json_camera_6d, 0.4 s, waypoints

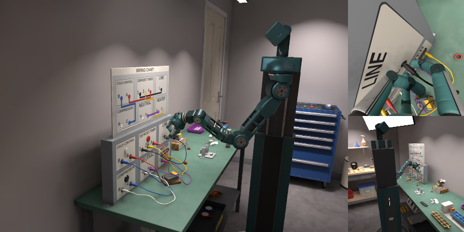R -40 113 1608, -57 69 45, 68 70 -23, 33, tips 0 29 106, 19 11 152, -19 11 152. Base. Camera 1504, 3 -98 -21
{"arm": {"position": [-0.040, 0.113, 1.608], "rotation": [0.470, -0.174, 0.866, 0.676, 0.702, -0.225], "gripper": 0.033, "thumb": [0.000, 0.029, 0.106], "index": [0.019, 0.011, 0.152], "middle": [-0.019, 0.011, 0.152]}, "base": [0.000, 0.000, 0.000]}

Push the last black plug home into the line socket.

{"arm": {"position": [-0.019, 0.120, 1.600], "rotation": [0.470, -0.174, 0.866, 0.676, 0.702, -0.225], "gripper": 0.032, "thumb": [0.000, 0.029, 0.106], "index": [0.019, 0.011, 0.152], "middle": [-0.020, 0.011, 0.151]}, "base": [0.000, 0.000, 0.000]}
